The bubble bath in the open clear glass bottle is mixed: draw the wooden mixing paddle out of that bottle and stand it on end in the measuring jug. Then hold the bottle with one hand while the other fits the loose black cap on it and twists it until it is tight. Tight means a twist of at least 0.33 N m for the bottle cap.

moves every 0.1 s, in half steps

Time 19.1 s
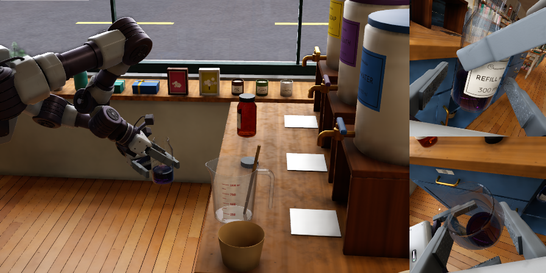C524 R469672604571564528537500407067e447576585 L465680601555500417417500445096e366650657

L517498469
L509498481
L504498491
hold
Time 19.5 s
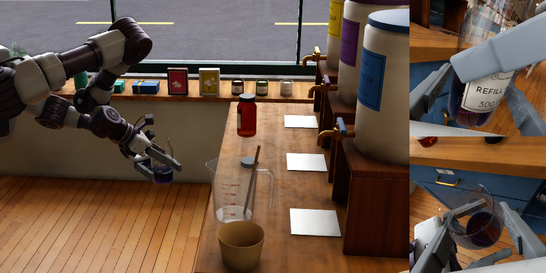C524 R469672604571564528537500407067e447576585 L468680596555500417417500445085e369650653

L497498499
L497498499500500500460
L497498499500500500460
L496498498500500500460
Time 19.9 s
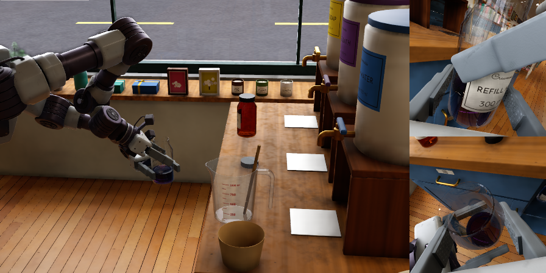C524 R469672604571564528537500407067e447576585 L469680596555500417417500445071e369650653

L496496498500500500460
L496496498500500500460
L497498499502500499490
L497498499502500499490
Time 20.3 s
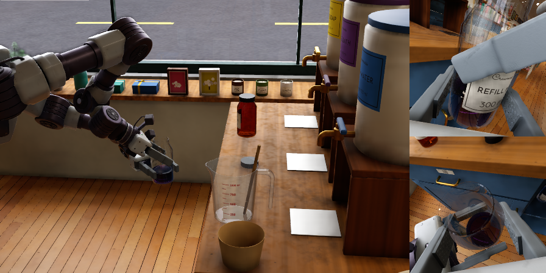C524 R469672604571564528537500407067e447576585 L469680596555500417417500445068e369650653

L496498498500500500490
hold
hold
hold
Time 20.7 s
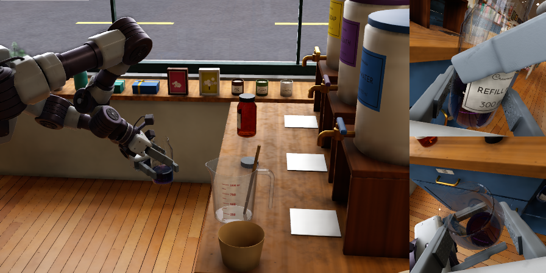C524 R469672604571565528537500407067e447576585 L469680596555500417417500445068e369650653

hold
hold
R497498499500500500520
hold
